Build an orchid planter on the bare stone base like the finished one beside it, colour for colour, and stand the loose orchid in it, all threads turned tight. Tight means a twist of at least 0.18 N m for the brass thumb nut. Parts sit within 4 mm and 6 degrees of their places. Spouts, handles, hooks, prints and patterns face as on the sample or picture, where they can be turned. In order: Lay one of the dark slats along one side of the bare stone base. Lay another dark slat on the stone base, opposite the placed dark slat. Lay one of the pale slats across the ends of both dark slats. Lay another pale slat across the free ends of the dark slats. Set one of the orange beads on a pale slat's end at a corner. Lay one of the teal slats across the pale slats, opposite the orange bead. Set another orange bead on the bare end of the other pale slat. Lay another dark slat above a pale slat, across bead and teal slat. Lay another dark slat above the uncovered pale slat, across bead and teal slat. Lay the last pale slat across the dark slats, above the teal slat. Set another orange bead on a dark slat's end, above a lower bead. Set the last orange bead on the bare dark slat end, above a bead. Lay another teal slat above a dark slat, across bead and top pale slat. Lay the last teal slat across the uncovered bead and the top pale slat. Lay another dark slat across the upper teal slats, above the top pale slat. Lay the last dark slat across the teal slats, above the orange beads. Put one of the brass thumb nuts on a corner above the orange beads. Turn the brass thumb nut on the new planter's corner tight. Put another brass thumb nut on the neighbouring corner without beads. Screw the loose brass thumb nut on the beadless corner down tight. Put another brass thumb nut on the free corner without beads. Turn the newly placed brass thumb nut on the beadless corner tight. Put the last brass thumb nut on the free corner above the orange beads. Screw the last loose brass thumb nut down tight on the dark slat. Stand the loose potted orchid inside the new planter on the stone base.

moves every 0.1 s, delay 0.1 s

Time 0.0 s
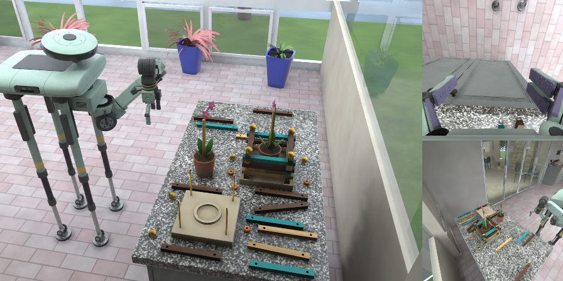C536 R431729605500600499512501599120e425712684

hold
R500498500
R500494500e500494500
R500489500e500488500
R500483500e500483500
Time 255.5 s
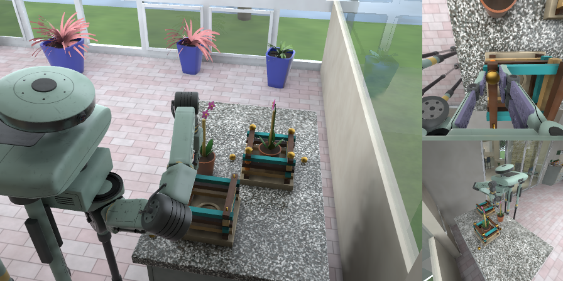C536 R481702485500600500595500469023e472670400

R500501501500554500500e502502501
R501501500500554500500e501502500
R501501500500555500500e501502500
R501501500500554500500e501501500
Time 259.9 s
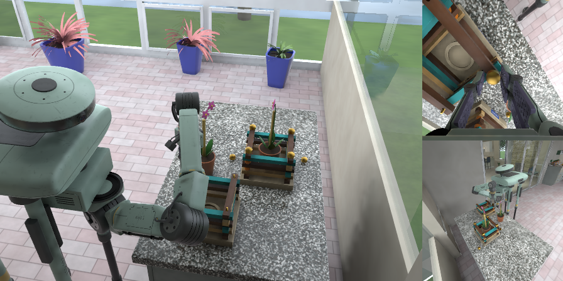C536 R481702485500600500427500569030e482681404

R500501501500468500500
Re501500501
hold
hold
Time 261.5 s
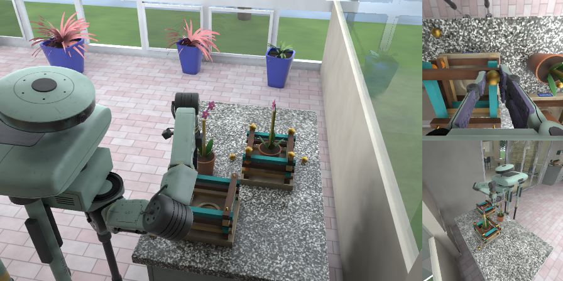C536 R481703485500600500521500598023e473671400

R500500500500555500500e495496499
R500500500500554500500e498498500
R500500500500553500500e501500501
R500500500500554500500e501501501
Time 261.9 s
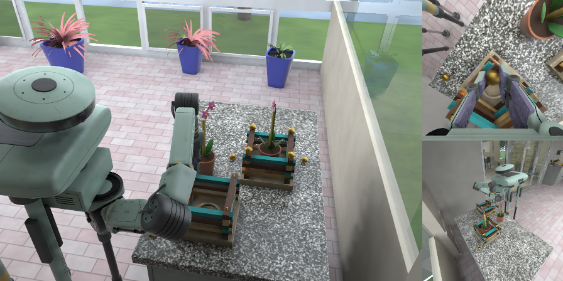C536 R481703485500600500590500543023e472670400

R500500500500555500500e501501501
R500500500500554500500e501501501
R500500500500555500500e502501501
R500500500500554500500e502501501
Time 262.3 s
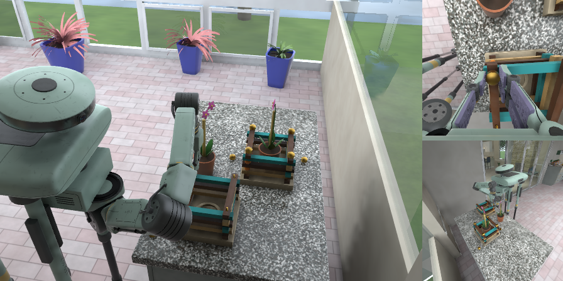C536 R481703486500600500597500474023e472670400

R500500500500555500500e501501501
R500500500500554500500e501501501
R500500500500553500500e498498500
R500500500500554500500e497496499
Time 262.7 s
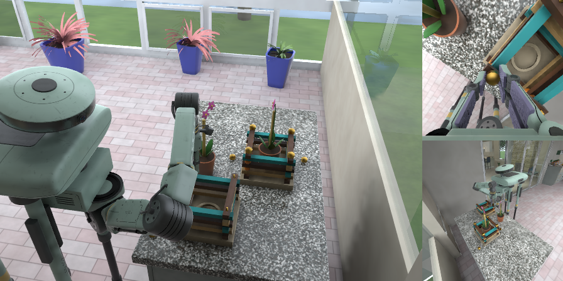C536 R481703486500600500539500408023e473671400

R500500500500554500500e498498500
R500500500500554500500e500500501
R500500500500554500500e501501501
R500500500500554500500e501500500
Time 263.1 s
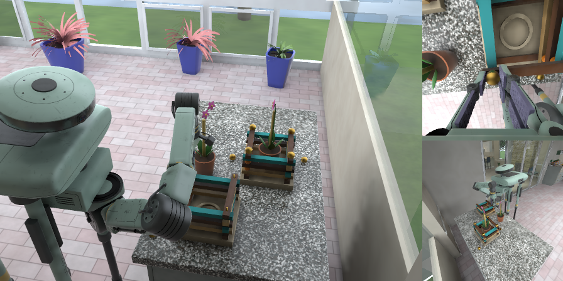C536 R481703486500600500460500408023e472670400

R500499500500554500500e489489498
R500500500500551500500e478480497
R500500500500532500500
hold
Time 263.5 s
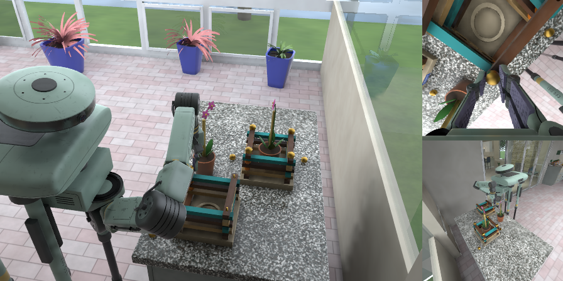C536 R481703485500600500407500463023e467666399

hold
hold
R500499501500495500507
R500499501500487500500
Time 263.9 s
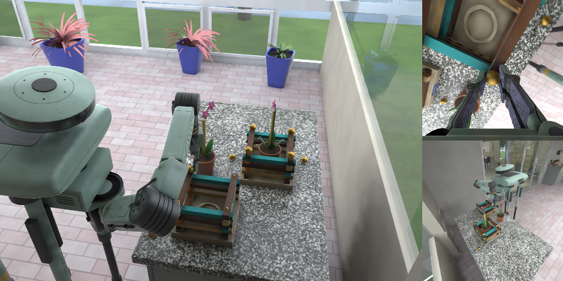C536 R481703485500600500404500473023e465664399

R500500500500471500500e522519504
R500500500500455500500
R500501500500447500500e535534511
R500501500500446500500
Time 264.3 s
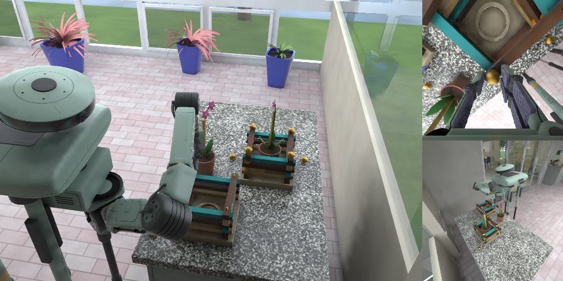C536 R481702486500600500423500437031e474672401

R500500500500447500500e517518508
R500500500500446500500e503503502
R499500500499447500500e501500501
R499500500499445500500e502501502
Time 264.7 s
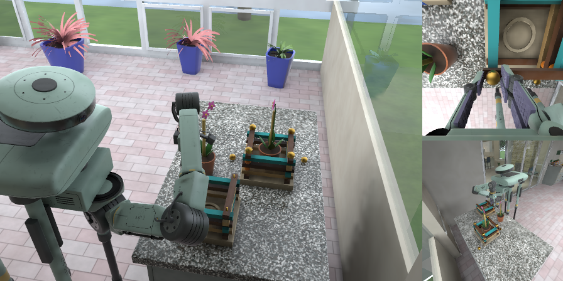C536 R481703486500600500481500402031e482680404

R500500500500445500500e501501500
R500500500501445500500e499500498
R500500500500446500500e498499498
R500500500500446500500e498498499
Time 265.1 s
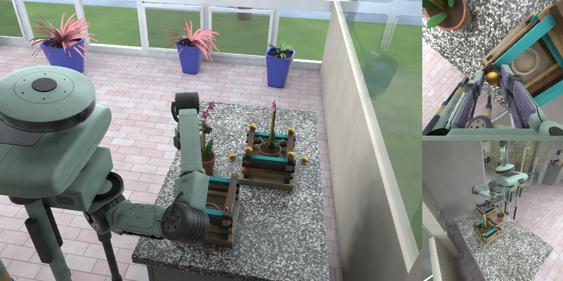C536 R481703486500600500559500419031e482680404

R500500500500446500500e498498499
R500500499500446500500e499499499
R500500499500445500500e502503501
R501500500500446500500e502502501
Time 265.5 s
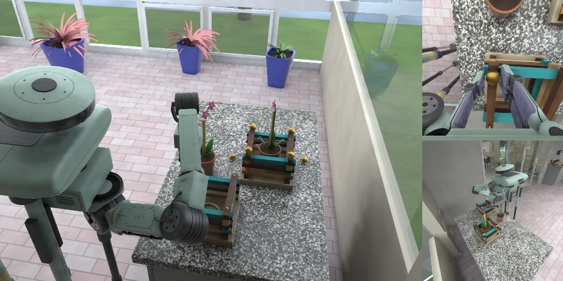C536 R481703485500600500600500497031e482680404

R501500500500445500500e500500500
R500500500500446500500e498498499
R500500500500446500500e499499499
R500500500500446500500e499499500
